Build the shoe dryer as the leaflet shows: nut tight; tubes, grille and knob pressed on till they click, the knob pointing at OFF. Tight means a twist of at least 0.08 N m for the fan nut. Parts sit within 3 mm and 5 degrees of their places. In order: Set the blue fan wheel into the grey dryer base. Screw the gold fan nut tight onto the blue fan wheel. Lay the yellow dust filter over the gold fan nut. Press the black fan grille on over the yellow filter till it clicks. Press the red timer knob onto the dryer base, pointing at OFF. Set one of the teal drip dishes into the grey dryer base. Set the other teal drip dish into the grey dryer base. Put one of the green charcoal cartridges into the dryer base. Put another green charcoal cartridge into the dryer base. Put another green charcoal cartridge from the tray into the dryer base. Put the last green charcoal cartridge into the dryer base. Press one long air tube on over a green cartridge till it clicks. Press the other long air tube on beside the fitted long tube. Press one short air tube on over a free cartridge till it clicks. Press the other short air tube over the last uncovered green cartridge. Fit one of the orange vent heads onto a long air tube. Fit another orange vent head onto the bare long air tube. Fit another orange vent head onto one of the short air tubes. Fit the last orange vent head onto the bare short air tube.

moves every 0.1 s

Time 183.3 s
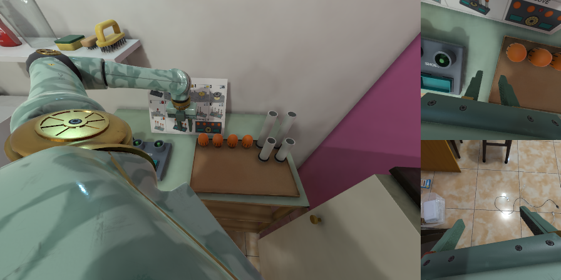C549 R525724099496580441403484485110e521614160 L478615367499600501600501491033e415543339 E550549

L550480504500506499504
L550481504500506499500
L550482504500506500503e541505522
L551483504500506500500e544502520
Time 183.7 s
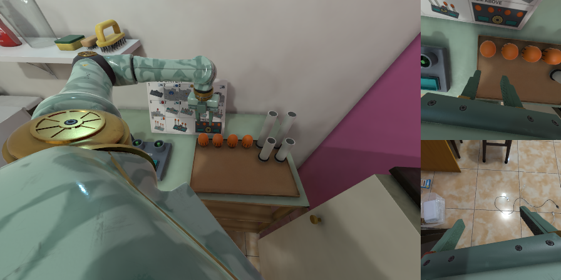C549 R525724099496580441403484485110e521614160 L499608368500600500598500482040e430546349 E550549

L551483504500506500504e547499518
L551484504500506500500
L551484504500506500504
L552485504500506500500
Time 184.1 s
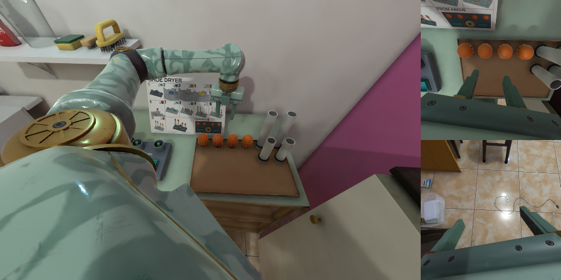C549 R525724099496580441403484485110e520614160 L518601370500600500597500475048e451545355 E550549

L552487504501506500504
L552488504501506499500
L552488504500507499504
L553489504500507499500
